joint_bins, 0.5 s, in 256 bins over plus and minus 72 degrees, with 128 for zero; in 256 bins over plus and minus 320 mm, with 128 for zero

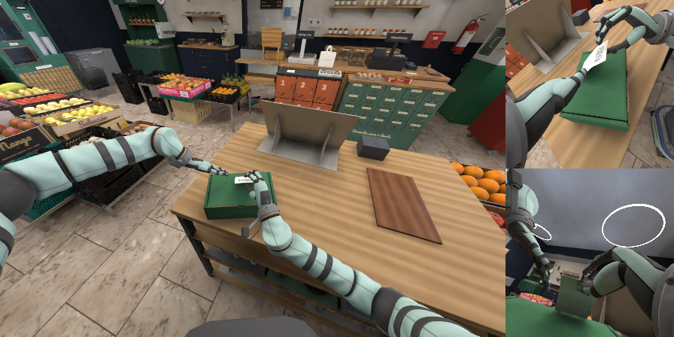R joints 24 22 -46 107 -64 -46 127, 513 -11 1013, 84 48 -27, 39 -17 90, 15, tips 12 25 104, 18 53 105, 3 53 105. L joints 80 54 -77 82 -85 66 154, 522 126 982, -37 -8 -93, -61 77 17, 24, tips 47 -87 63, 22 -118 85, 4 -129 85. Torso joints 283. Base. Camera 125 -4 1418, 74 -5 -67, -6 -100 1

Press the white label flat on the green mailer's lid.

125 128 126 125 119 128 137 51 128 128 128 128 128 128 128 128 128 132 120 125 126 119 123 109 76 128 128 128 128 128 128 128 128 128 128 128 128 128
